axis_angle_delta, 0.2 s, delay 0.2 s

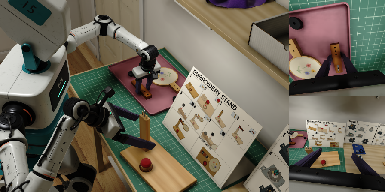R 482 -196 345, 66 38 -64, 50 -86 0, 128. L 396 394 24, -15 19 -97, -78 -63 0, 47. Base. Camera 621 -1086 1275, -11 75 -65, 99 14 0

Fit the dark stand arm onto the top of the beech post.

right position: 0.0 0.0 0.0
left position: 0.0 0.0 -0.2; rotation: -0.03 -0.98 0.18 0.1; gripper: 0.7
base: 0.0 0.0 0.0
